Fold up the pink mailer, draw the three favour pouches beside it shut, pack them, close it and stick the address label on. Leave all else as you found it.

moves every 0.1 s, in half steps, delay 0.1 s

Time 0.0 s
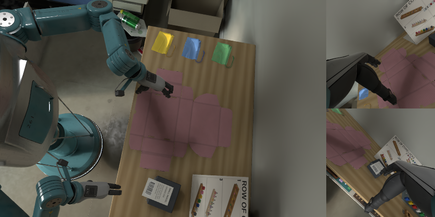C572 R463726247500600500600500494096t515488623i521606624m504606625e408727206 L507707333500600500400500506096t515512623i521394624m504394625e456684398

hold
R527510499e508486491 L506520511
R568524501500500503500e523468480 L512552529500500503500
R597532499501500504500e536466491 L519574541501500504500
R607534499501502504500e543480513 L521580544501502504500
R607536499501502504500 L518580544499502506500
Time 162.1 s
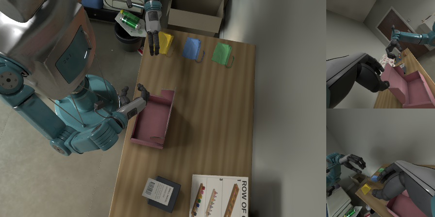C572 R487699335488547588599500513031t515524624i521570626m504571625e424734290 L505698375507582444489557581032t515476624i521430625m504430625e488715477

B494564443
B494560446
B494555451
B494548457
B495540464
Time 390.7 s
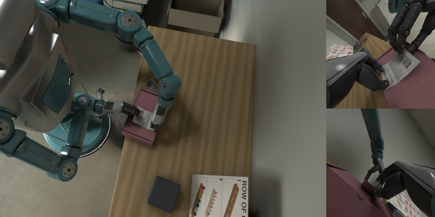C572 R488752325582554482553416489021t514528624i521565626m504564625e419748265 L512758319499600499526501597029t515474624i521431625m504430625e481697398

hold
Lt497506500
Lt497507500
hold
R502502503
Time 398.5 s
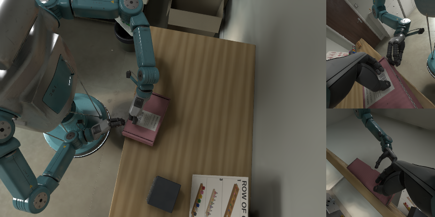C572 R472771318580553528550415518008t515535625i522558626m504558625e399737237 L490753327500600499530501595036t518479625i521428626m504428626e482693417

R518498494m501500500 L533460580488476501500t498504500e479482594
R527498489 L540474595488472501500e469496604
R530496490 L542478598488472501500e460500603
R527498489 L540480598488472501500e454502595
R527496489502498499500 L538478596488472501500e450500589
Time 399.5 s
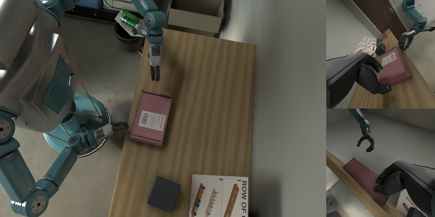C572 R474769313580553529550415518008t515535625i522558626m504558625e399733233 L508736372504598478485522596052t515487625i521420625m504420625e461688461

R458480439500506503500t500489499i500511499m500511500 L515494533
R463476422500508503500t500484500i500516500m500515500 L503498508500498500500
R469474416500508503500m500512500
R469474416500508503500 L500500500
R469474416498508501500
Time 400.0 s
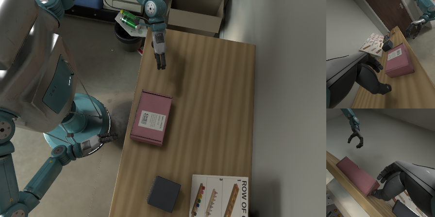C572 R464763297580555525553416516037t515521625i522573625m504573625e387721223 L512734382506597475475526593052t515487625i521420625m504420625e455689466

R477482437498506501500
R490492470
hold
hold
hold
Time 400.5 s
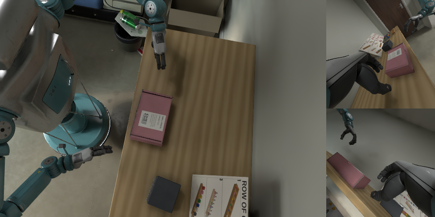C572 R459759284580556522554417515042t515518625i522575625m504575625e380710218 L512734382506597475476526593052t515487625i521420625m504420625e455689466

hold
hold
R498500501
hold
hold
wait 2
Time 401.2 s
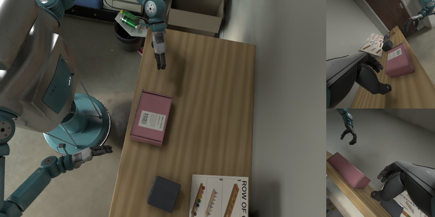C572 R459759284580556522554417515042t515518625i522575625m504575625e380710218 L512734382506597475476526593052t515487625i521420625m504420625e455689466

hold
hold
hold
hold
hold
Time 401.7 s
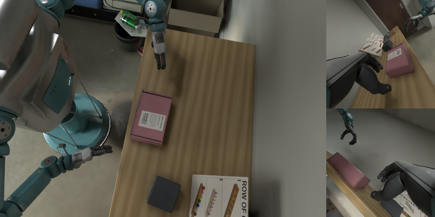C572 R459759284580556522554417515042t515518625i522575625m504575625e380710218 L512734382506597475476526593052t515487625i521420625m504420625e455689466

done
